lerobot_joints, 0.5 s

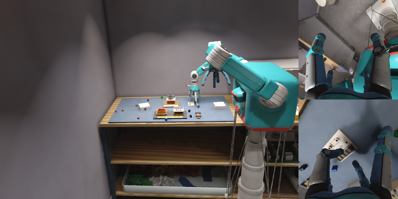R joints 57 94 -95 83 -71 52 -10, 345 -629 63, -1 1 -100, -100 -7 1, 34, tips 0 -23 123, 90 0 114, 0 24 123, -89 0 115. L joints 125 27 -74 100 -50 115 9, 271 60 426, 1 50 -87, -1 -87 -50, 126, tips 0 73 123, 73 0 123, 0 -73 123, -73 0 123. Torso joints 536. Base. Camera 476 1368 864, 13 -92 -37, -99 -11 -7
{"right_j1.pos": 56.8, "right_j2.pos": 94.5, "right_j3.pos": -94.6, "right_j4.pos": 83.3, "right_j5.pos": -71.0, "right_j6.pos": 52.3, "right_j7.pos": -10.3, "right_grip.pos": 27, "right_thumb_x.pos": 0.0, "right_thumb_y.pos": -23.5, "right_thumb_z.pos": 123.3, "right_index_x.pos": 90.2, "right_index_y.pos": 0.0, "right_index_z.pos": 113.7, "right_middle_x.pos": 0.0, "right_middle_y.pos": 24.3, "right_middle_z.pos": 123.5, "right_ring_x.pos": -88.9, "right_ring_y.pos": 0.0, "right_ring_z.pos": 114.7, "left_j1.pos": 124.8, "left_j2.pos": 26.9, "left_j3.pos": -74.2, "left_j4.pos": 99.7, "left_j5.pos": -50.2, "left_j6.pos": 115.0, "left_j7.pos": 9.4, "left_grip.pos": 100, "left_thumb_x.pos": 0.0, "left_thumb_y.pos": 72.7, "left_thumb_z.pos": 123.1, "left_index_x.pos": 72.8, "left_index_y.pos": 0.0, "left_index_z.pos": 123.1, "left_middle_x.pos": 0.0, "left_middle_y.pos": -72.8, "left_middle_z.pos": 123.1, "left_ring_x.pos": -72.8, "left_ring_y.pos": 0.0, "left_ring_z.pos": 123.1, "t1.pos": 536.2, "forward.pos": 0.0, "left.pos": 0.0, "turn_left.pos": 0.0}

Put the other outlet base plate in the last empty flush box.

{"right_j1.pos": 53.2, "right_j2.pos": 90.3, "right_j3.pos": -95.0, "right_j4.pos": 79.7, "right_j5.pos": -70.5, "right_j6.pos": 48.4, "right_j7.pos": -11.9, "right_grip.pos": 19, "right_thumb_x.pos": 0.0, "right_thumb_y.pos": -18.5, "right_thumb_z.pos": 123.3, "right_index_x.pos": 96.0, "right_index_y.pos": 0.0, "right_index_z.pos": 108.5, "right_middle_x.pos": 0.0, "right_middle_y.pos": 18.3, "right_middle_z.pos": 123.5, "right_ring_x.pos": -95.9, "right_ring_y.pos": 0.0, "right_ring_z.pos": 108.7, "left_j1.pos": 124.8, "left_j2.pos": 26.8, "left_j3.pos": -74.3, "left_j4.pos": 99.6, "left_j5.pos": -50.2, "left_j6.pos": 115.0, "left_j7.pos": 9.4, "left_grip.pos": 100, "left_thumb_x.pos": 0.0, "left_thumb_y.pos": 72.7, "left_thumb_z.pos": 123.1, "left_index_x.pos": 72.8, "left_index_y.pos": 0.0, "left_index_z.pos": 123.1, "left_middle_x.pos": 0.0, "left_middle_y.pos": -72.8, "left_middle_z.pos": 123.1, "left_ring_x.pos": -72.8, "left_ring_y.pos": 0.0, "left_ring_z.pos": 123.1, "t1.pos": 536.2, "forward.pos": 0.0, "left.pos": 0.0, "turn_left.pos": 0.0}
